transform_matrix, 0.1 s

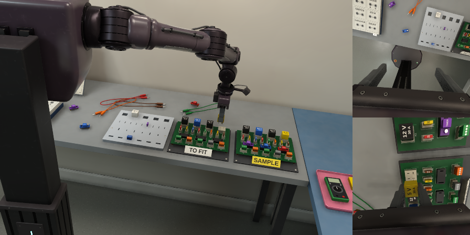R 435 -597 74, 0 0 -100, -99 12 0, 27. L 303 -53 415, 0 0 -100, 0 -100 0, 110. Base. Camera -820 -421 824, 85 1 -52, 5 -100 6
right matrix: -0.123 -0.992 0.002 0.435 -0.992 0.123 0.001 -0.597 -0.002 -0.002 -1.000 0.074; gripper: 0.027
left matrix: 1.000 0.000 -0.001 0.303 0.000 -1.000 0.003 -0.053 -0.001 -0.003 -1.000 0.415; gripper: 0.110
base: 0.000 0.000 0.000

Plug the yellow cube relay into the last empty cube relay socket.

right matrix: -0.123 -0.992 0.003 0.433 -0.992 0.123 -0.004 -0.607 0.003 -0.003 -1.000 0.059; gripper: 0.000
left matrix: 1.000 0.000 -0.002 0.304 0.000 -1.000 0.002 -0.052 -0.002 -0.002 -1.000 0.415
